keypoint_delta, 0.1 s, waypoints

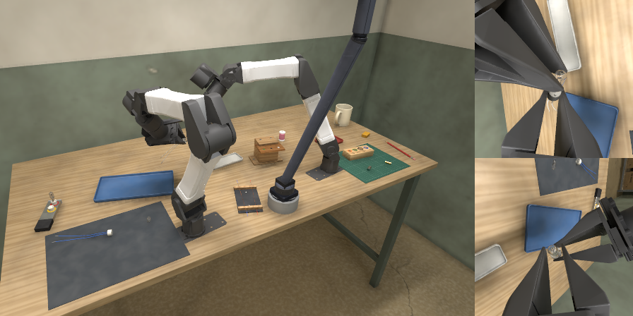R -141 469 920, -60 72 -35, -57 -69 -44, 20. L -171 485 923, 19 75 63, 7 63 -77, 16. Camera 660, 1 51 86, 100 -2 0

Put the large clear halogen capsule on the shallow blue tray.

R500501501496496495504505501 L500500500499497503500503496
